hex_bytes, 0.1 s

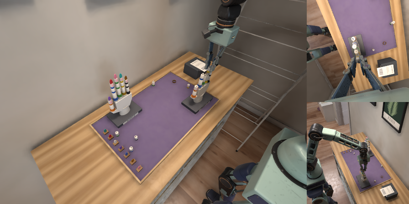R 262 415 588, 0 100 0, -67 0 74, 15. Base. Camera 658, 0 75 66, 100 0 0

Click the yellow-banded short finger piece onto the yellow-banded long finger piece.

8007FF831800800800FFF800800800
